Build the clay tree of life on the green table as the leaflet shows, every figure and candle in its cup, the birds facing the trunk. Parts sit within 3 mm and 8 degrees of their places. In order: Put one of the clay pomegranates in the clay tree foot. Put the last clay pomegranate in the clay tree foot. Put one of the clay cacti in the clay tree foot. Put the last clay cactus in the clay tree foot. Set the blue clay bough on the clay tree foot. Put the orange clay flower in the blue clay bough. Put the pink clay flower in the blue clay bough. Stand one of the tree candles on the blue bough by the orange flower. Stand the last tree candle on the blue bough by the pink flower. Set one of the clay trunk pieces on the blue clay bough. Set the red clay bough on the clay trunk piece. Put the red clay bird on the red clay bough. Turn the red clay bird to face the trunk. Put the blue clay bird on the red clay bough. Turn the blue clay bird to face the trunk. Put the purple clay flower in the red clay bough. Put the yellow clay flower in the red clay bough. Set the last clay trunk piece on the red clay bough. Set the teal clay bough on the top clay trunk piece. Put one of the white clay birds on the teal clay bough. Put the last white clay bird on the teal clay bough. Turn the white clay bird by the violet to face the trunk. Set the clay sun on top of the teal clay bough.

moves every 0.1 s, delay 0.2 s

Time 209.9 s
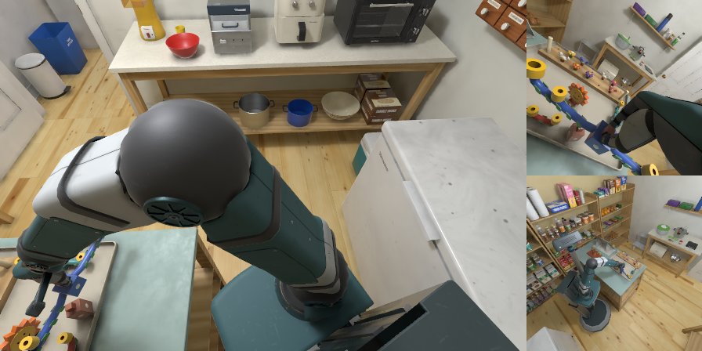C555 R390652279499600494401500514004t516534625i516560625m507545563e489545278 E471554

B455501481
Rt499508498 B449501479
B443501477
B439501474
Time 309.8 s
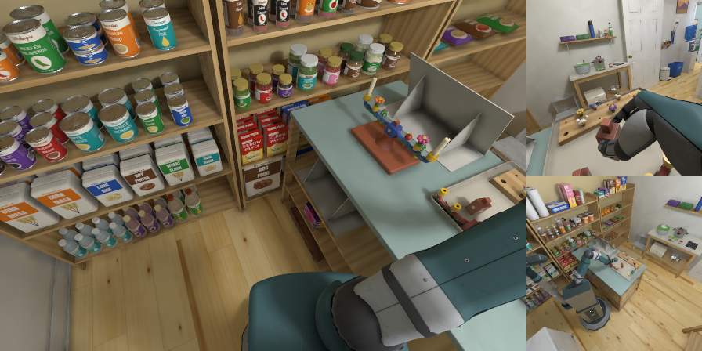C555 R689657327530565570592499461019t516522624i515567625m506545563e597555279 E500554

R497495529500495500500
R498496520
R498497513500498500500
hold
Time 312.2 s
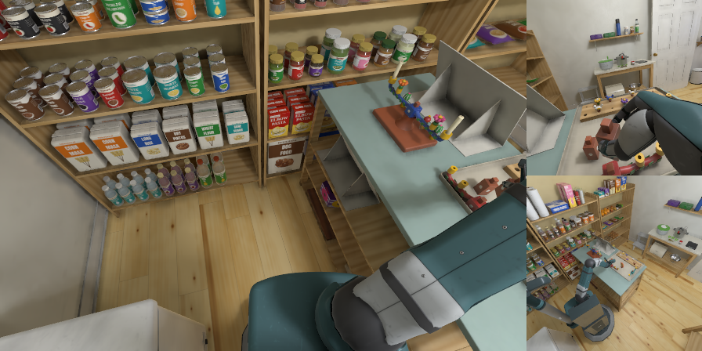C555 R687655344524565573595499470019t516522624i515567625m506545563e596557285 E500554

hold
hold
R491497505500498500500
R481495512500496500500
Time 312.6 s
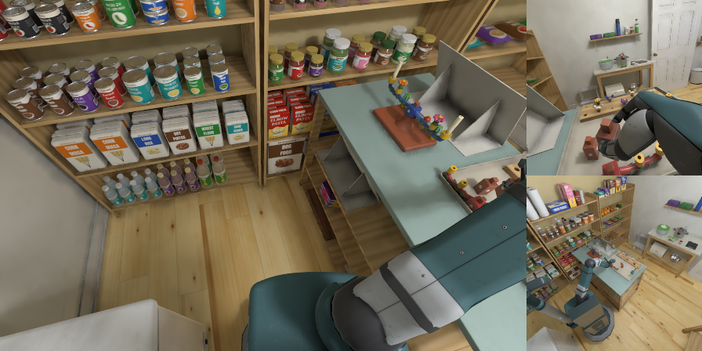C555 R687655344524565573595499470019t516522624i515567625m506545563e596557286 E500554

R471492518500495500500
R464491522500493500500
R459490525499492500500
R458490528499491500500
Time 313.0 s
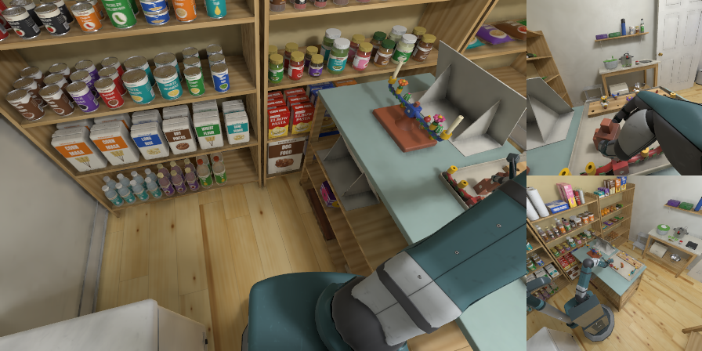C555 R679653349519565574597499476019t516522624i515567625m506545563e593555286 E500554

R459489532500490500500
R463489537500490500500
R469489542500490500500
R475490546499490500500
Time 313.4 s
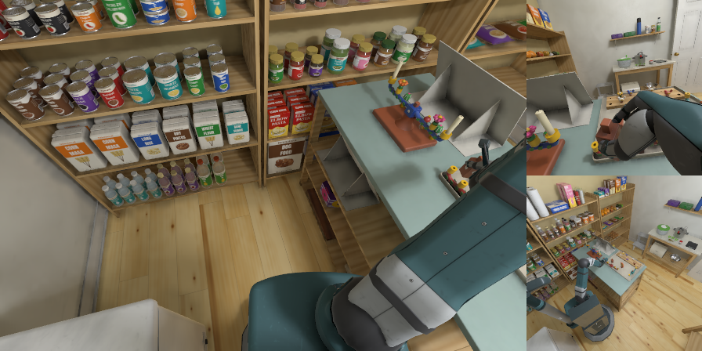C555 R663649359511565575599498487019t516522624i515567625m506545563e584550288 E500554

R482491550499491500500
R488491552500492500500
R494491553500493500500
R499492552500494500500
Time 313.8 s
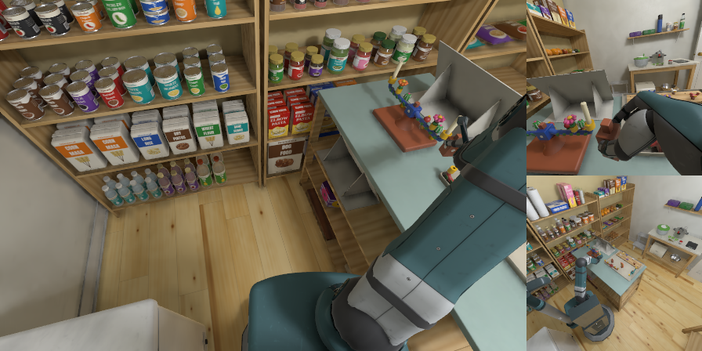C555 R652645381500566575600498502019t516522624i515567625m506545563e580550293 E500554

R503492552500495500500
R505493552500495500500
R507493552500496500500
R508493552501496500500
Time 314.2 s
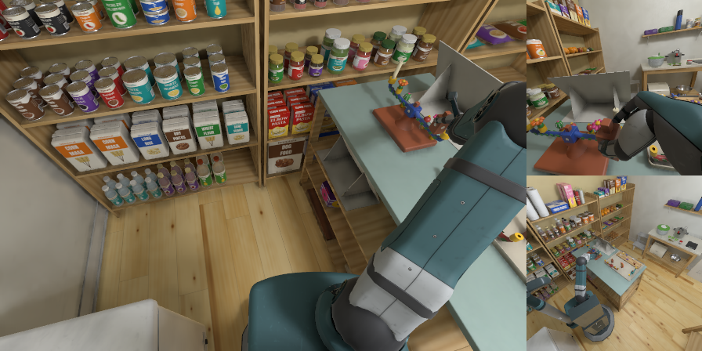C555 R652641403493566574599498511019t516522624i515567625m506545563e582556302 E500554

R508494552501496500500
R508495551500496499500
R508496550500496499500
R508498549501497500500
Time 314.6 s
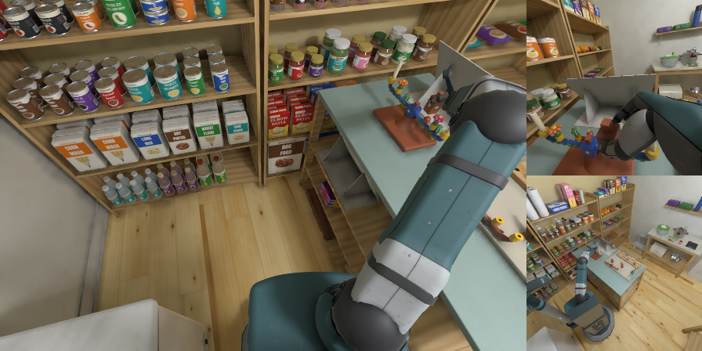C555 R655639425488567573598498517019t516522624i515567625m506545563e586567313 E500554

R508502543501498500500
R507507535501498500500
R505511520
R503514507
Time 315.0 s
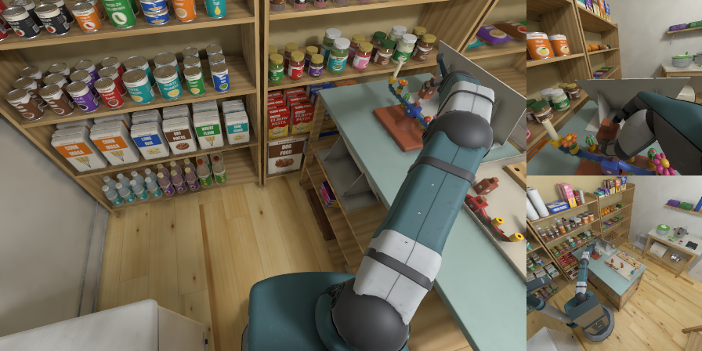C555 R657639443485567572598498522019t516522624i515567625m506545563e590586324 E500554

R501511500
R501508499
R501505500
R501504499
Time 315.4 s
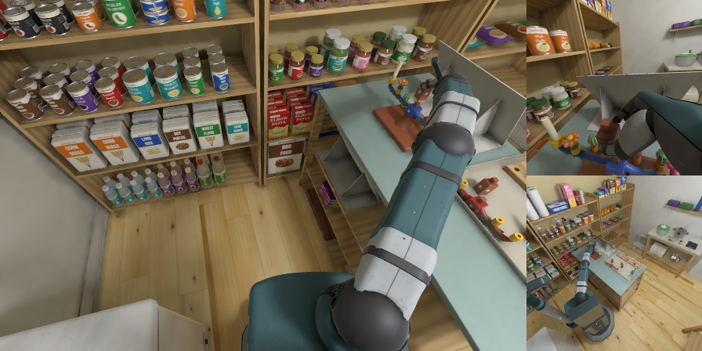C555 R658644448485567573597498522019t516522624i515567625m506545563e591596328 E500554

R500502499
R500501499
hold
R500500500
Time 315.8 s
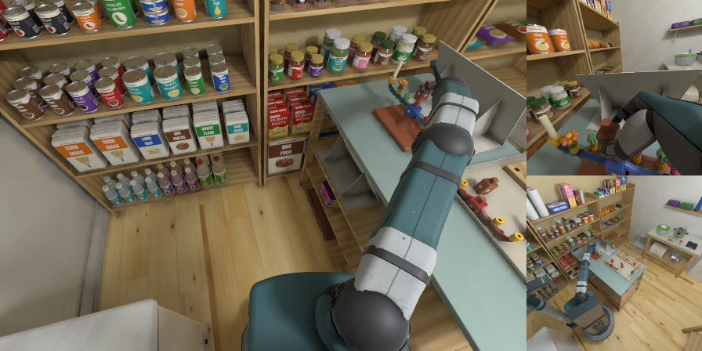C555 R658646448485567573597498522019t516522624i515567625m506545563e591597328 E500554

hold
hold
R499502498
R498504497500500499500
R499505498
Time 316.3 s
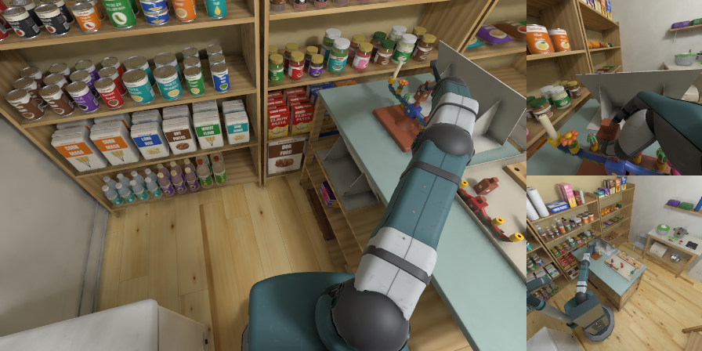C555 R658646448485567573597498522019t516522624i515567625m506545563e591597328 E500554

R500505500
R502505501
R502504502
R501504501
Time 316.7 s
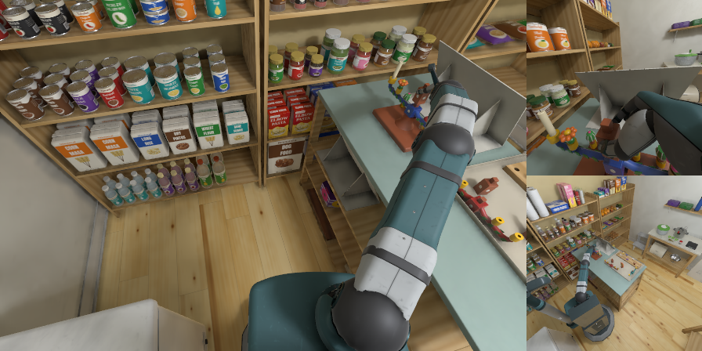C555 R658649447485567573597497523019t516522624i515567625m506545563e591597328 E500554

R500505500
R500503500
R500502500t500508499
hold
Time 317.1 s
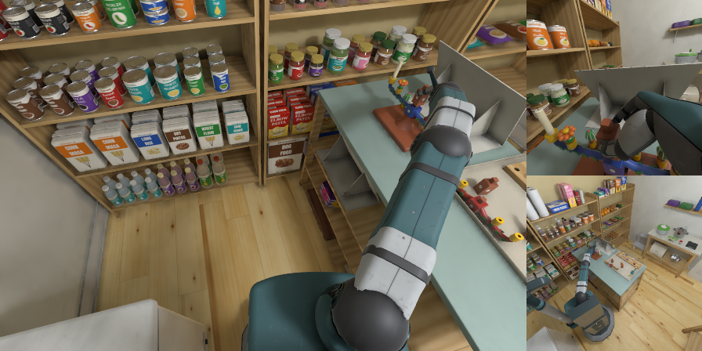C555 R658651448485567573597497523019t516522624i515567625m506545563e592599329 E500554

hold
hold
R500503499
R500507499
R500507500
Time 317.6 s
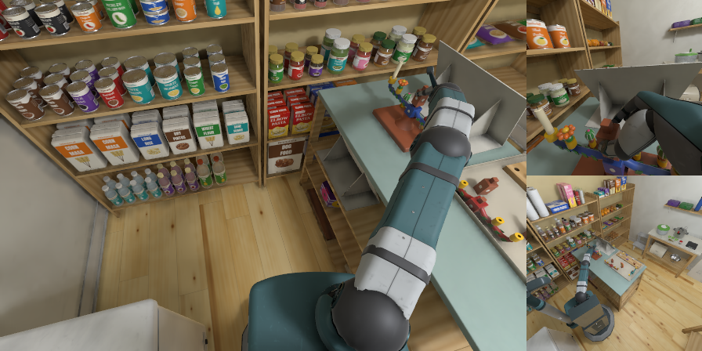C555 R658651448485567573597497523019t515522625i515567625m506545563e592599329 E500554

R500505500
hold
hold
hold
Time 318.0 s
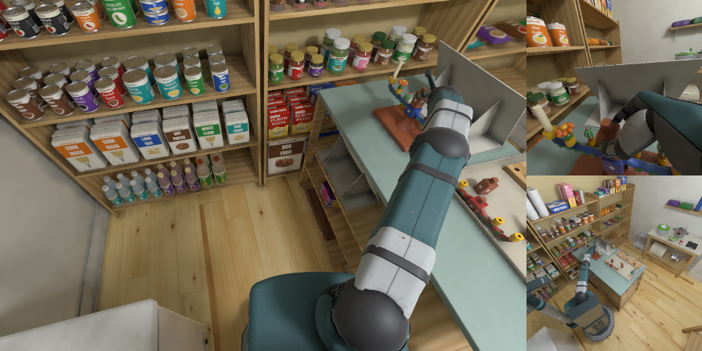C555 R658653448485567573597497523019t515522625i515567625m506545563e592600329 E500554

Rt500504499i500497499
Rt501500500i500499500
Rt500498500i500502500
R500500500t500496500i500504500
Rt500490500i500512500m500499503
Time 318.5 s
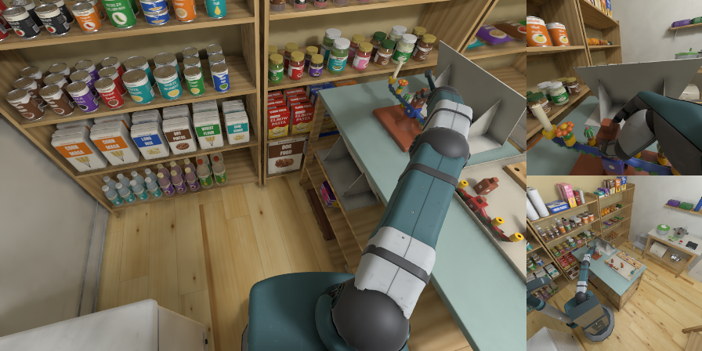C555 R658654448485567573597497523019t515522625i515567625m506545563e592600329 E500554

Rt500490500i500515500m500499506
Rt500494500i500510500
Ri500503500m500500506
Rm500500505
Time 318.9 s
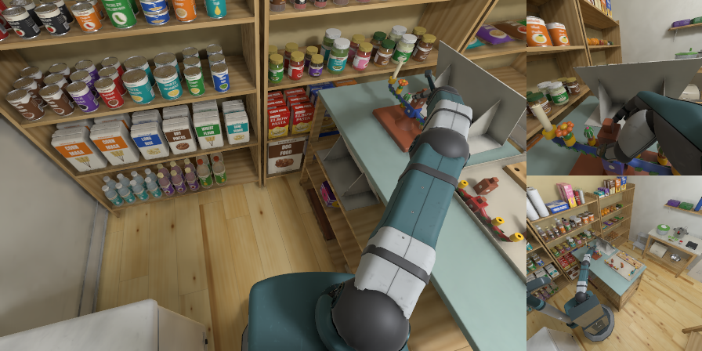C555 R658654448485567573597497523032t515514625i515578626m506544566e592600329 E500554

Ri500499500m500500504
R500495500m500500503
R500487500
R500477500
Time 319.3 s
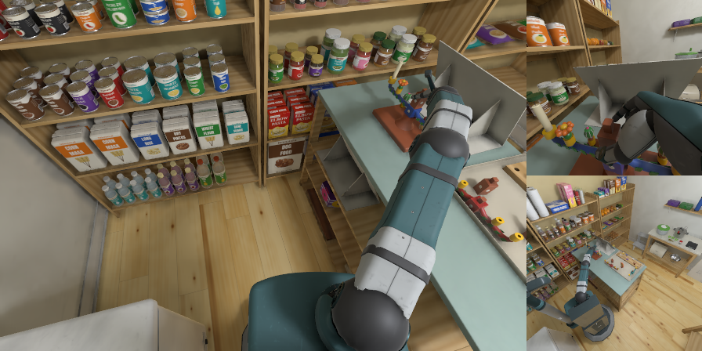C555 R658654448485567573597497523035t515512625i515581626m506544572e592600329 E500554

R500468500
R502462494
R505461484500502500500
R508468470500503500500
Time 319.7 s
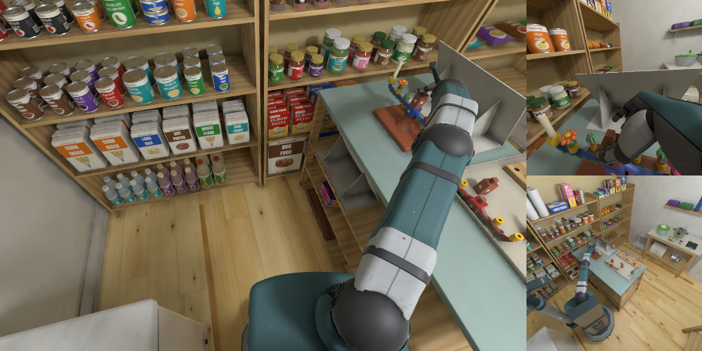C555 R658645448485567573597497522035t515512625i515581626m506544574e591597328 E500554

R511481459500505500500
R513494452500506501500
R514502450500506501500
R514507450500506500500
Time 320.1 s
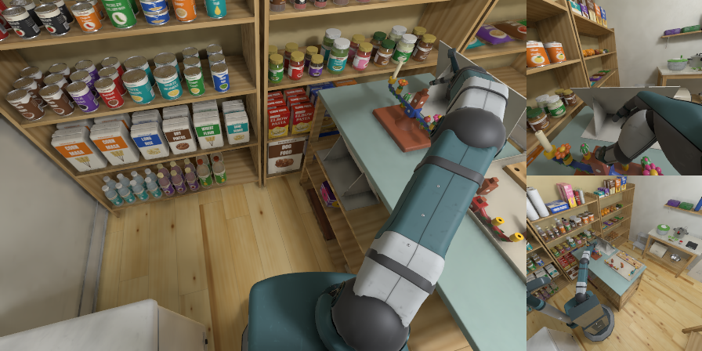C555 R662632437488566574598497518035t515512625i515581626m506544574e590580320 E500554

R515509450500506500500
R516510451499507501500
R516511452499507501500
R518511452500507501500
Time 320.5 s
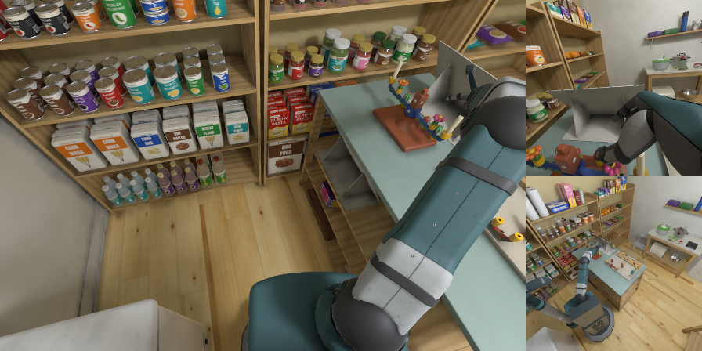C555 R667634418494566575599497510035t515512625i515581626m506544574e590567310 E500554

R521511452500508500500
R523511454500508500500
R525511455500508500500
R527512456500508501500
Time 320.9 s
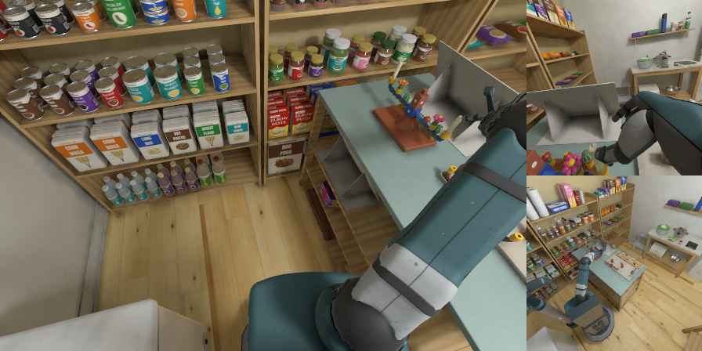C555 R675639395502565576600498498035t515512625i515581626m506544574e591562302 E500554

R529512458500508501500
R531512459500508500500
R534511460500508500500
R535511461500509500500
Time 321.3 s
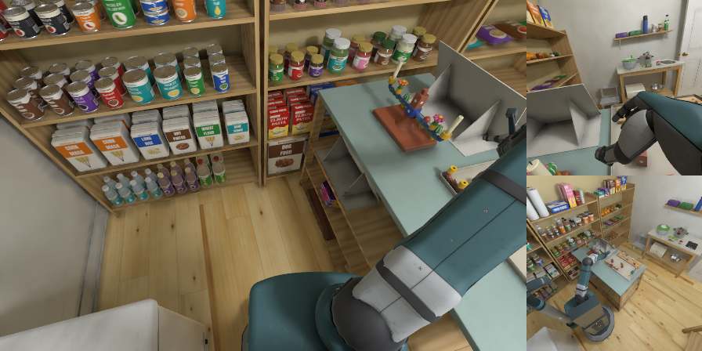C555 R685643379510565575599499488035t515512625i515581626m506544574e595561296 E500554

R537511463501508500500
R537512464501508500500
R538512464500508500500
R536513465500508500500
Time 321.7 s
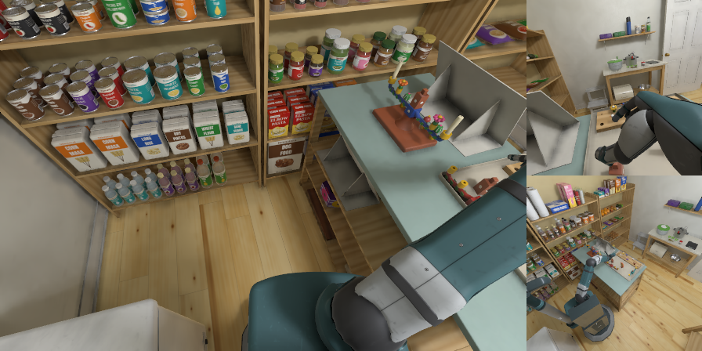C555 R701648361520565574597499475035t515512625i515581626m506544574e602564292 E500554

R533514468500507500500
R527515473500506500500
R520515480500504500500
R512514488
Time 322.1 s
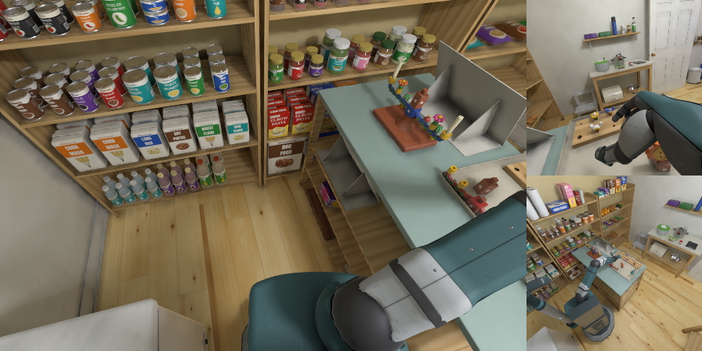C555 R716654348527564571593500465035t515512625i515581626m506544574e609571288 E500554

R505512494500501500500
R501508497
R500504499
hold
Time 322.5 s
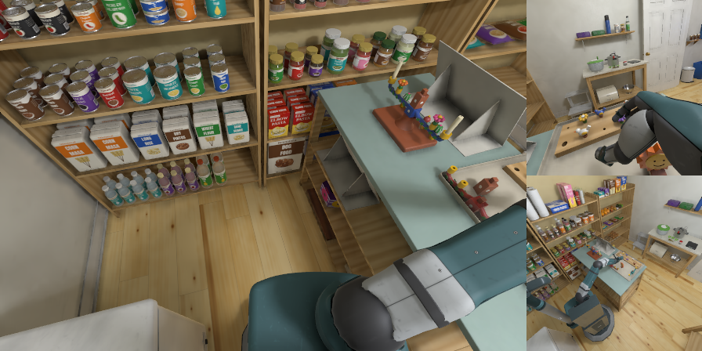C555 R722660342530565570592500461035t515512625i515581626m506544574e613576287 E500554

hold
hold
B498500502
B493500509
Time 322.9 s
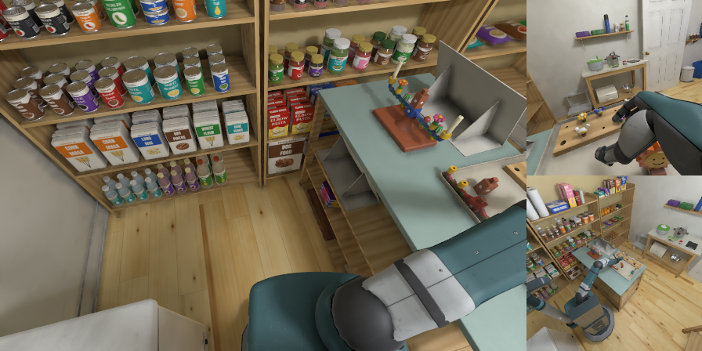C555 R722661342530565570592500461035t515512625i515581626m506544574e614577287 E500554

B485500519
R499499499 B477499531
B469499542
R499499500 B462498550
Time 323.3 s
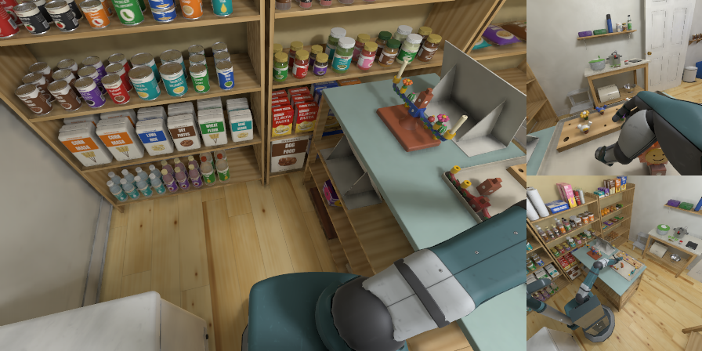C555 R722661342530565570592500461035t515512625i515581626m506544574e614577288 E500554

R500500500 B455497558
B449497565
R499500500 B444496570
B441496575
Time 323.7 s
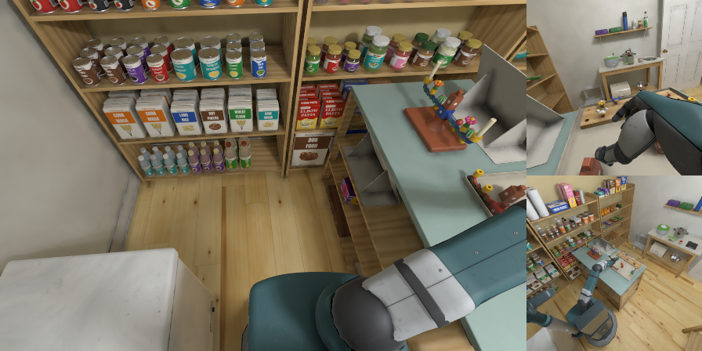C555 R722661342530565570592500461035t515512625i515581626m506544574e615576288 E500554

R500500501 B437495580
B435495582
R500500500 B434494583
B434494582
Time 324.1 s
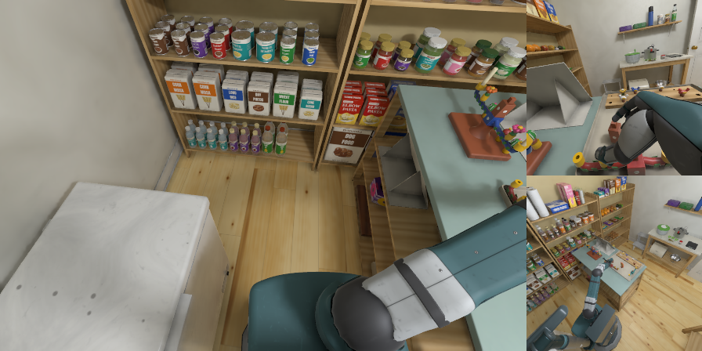C555 R722661342530564570592500461035t515512625i515581626m506544574e615576289 E500554

B434494580
B436495576
B439495573
B444496569
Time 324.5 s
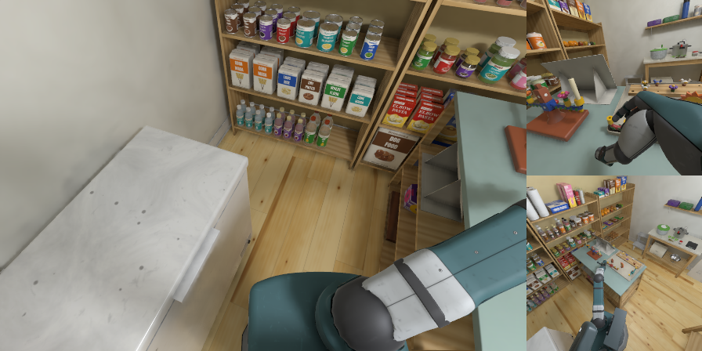C555 R722661342530564570592500461035t515512625i515581626m506544574e614576287 E500554

B449496563
B454497556
R501500500 B460497548
B467498539
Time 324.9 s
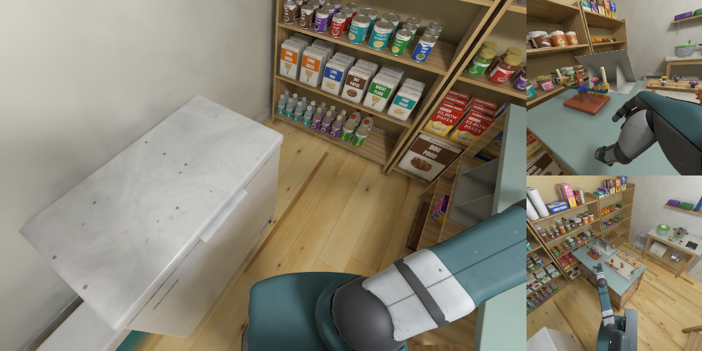C555 R722661343530564571592500461035t515512625i515581626m506544574e615576289 E500554

B475498529
R500501501 B482499520
R500501500 B490499511
R501500499
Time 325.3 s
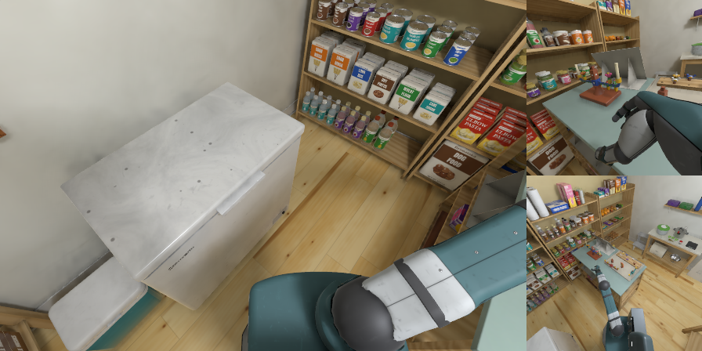C555 R722661342530564570592500461035t515512625i515581626m506544574e614576288 E500555

hold
R500500501
hold
hold
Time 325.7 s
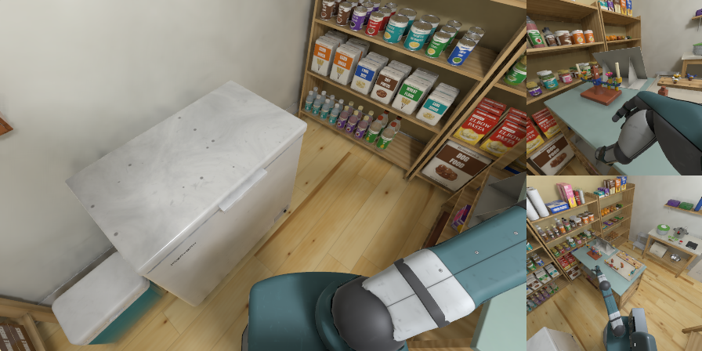C555 R722661342530565570592500461035t515512625i515581626m506544574e614577287 E500554

hold
hold
hold
hold
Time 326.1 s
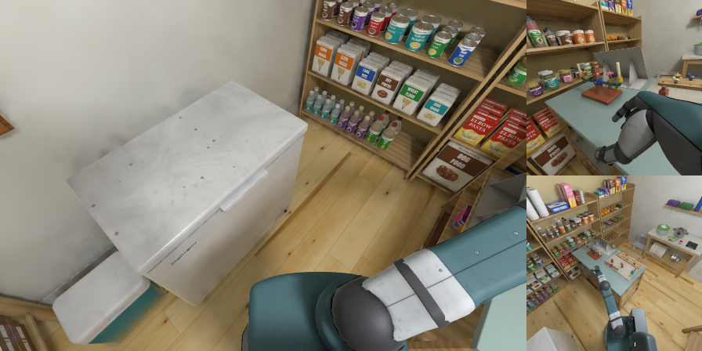C555 R722661342530565570592500461035t515512625i515581626m506544574e614576287 E500554

E498499
E482497
E453493
E419488
E392485
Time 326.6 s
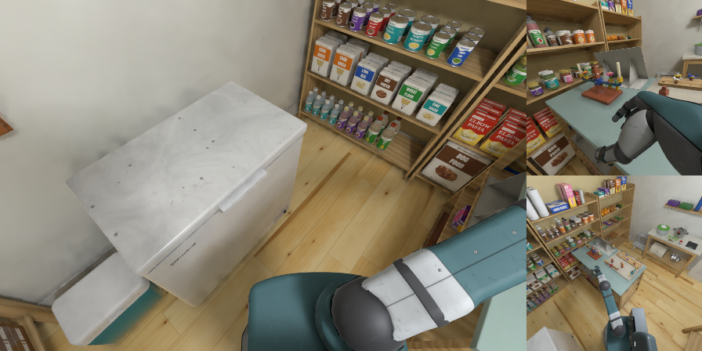C555 R720661345529565571593500462035t515512625i515581626m506544574e613577289 E499554

E382483
E390484
E416488
hold
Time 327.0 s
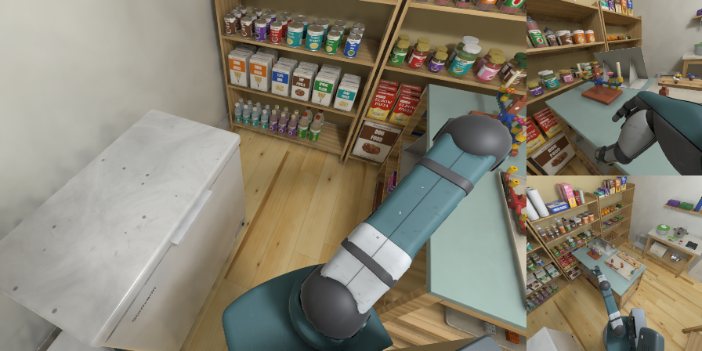C552 R672662408505565576600500494035t515512625i515581626m506544574e588577320 E480552

hold
hold
hold
hold
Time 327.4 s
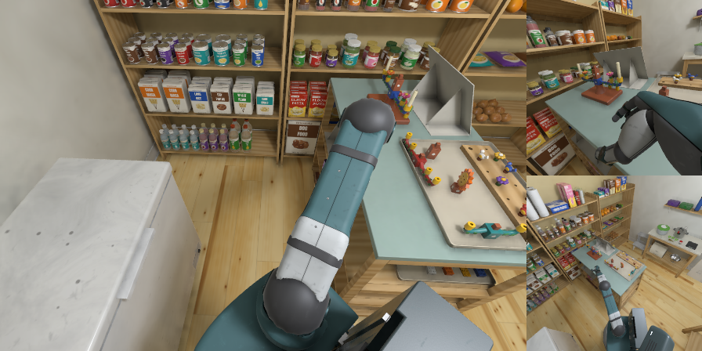C549 R600663455478565573596500528035t515512625i515581626m506544574e552579344 E460549

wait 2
R510502496500502500500
R522505492500503500500
R534507489499505500500
R542509486499506500500
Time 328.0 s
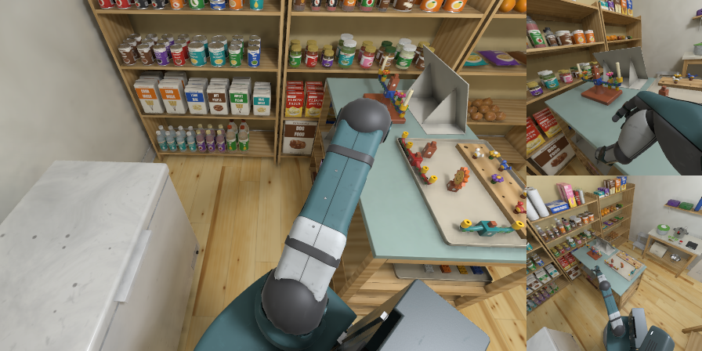C549 R600663455478565573596500528035t515512625i515581626m506544574e552579344 E460549

R548511483499507500500
R551511483499507499500
R551511482499507499500
R551511482500507500500
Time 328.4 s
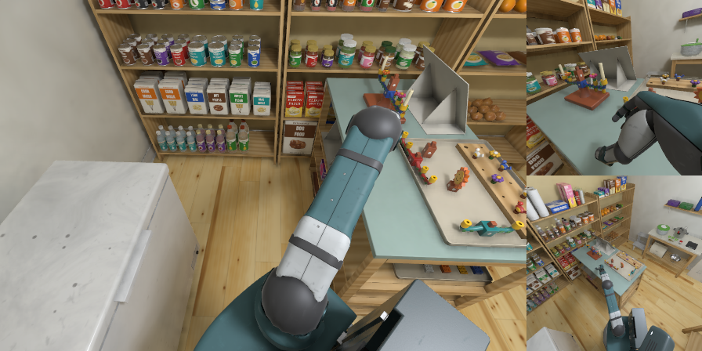C549 R617667450484565574598501520035t515512625i515581626m506544574e558583343 E460549

R551510482500507500500
R552510482499507500500
R552511482499507500500
R550511482499506499500
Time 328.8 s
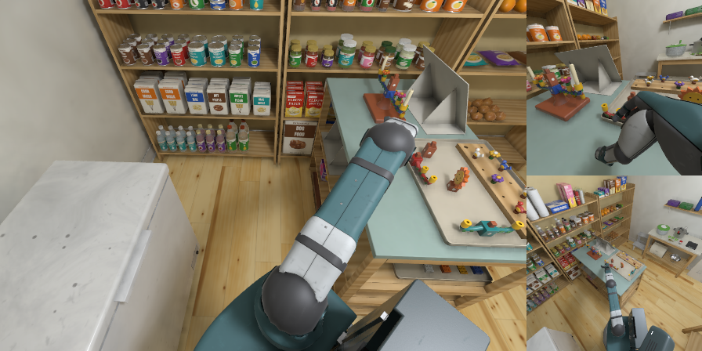C549 R636671444491566574599500511035t515512625i515581626m506544574e567591341 E460549

R544510484500505499500
R536509486500505500500
R527507489500504500500
R519506492
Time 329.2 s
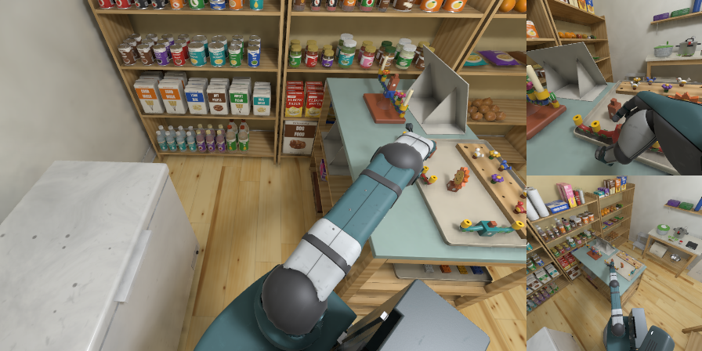C549 R659676436499567574600500502035t515512625i515581626m506544574e575603339 E460549

R511505496
R505504498
R502504498
R501503499500500500500
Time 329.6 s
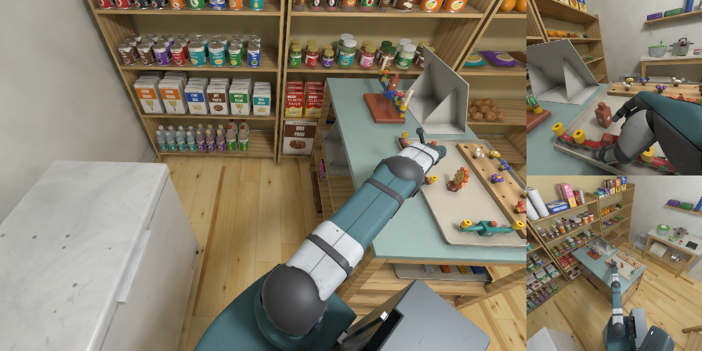C549 R667679433501568574600500498035t515512625i515581626m506544574e579610337 E460549

hold
hold
hold
R500503502498499500500t500510500i500495500
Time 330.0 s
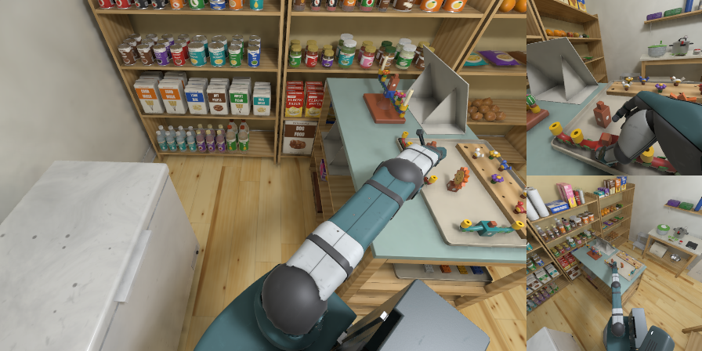C549 R668680433502568574600500498035t515512625i515581626m506544574e579612337 E460549

R500507504496498500500
R500511505497498500500t500504500i500495500
R500512505t500504500i500494500
R500510504499499500500t500500499i500498500
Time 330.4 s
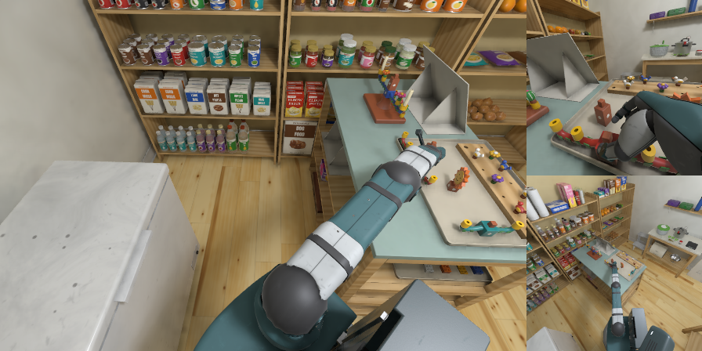C549 R668682434500570571600500500026t515520625i515577626m506544574e579614338 E460549

R500507503t500505499i500495499m500500499
Rt500502500i500498500m500499500
Rt500503500i500495500m500500499
Rt501505499i501493499m500500497
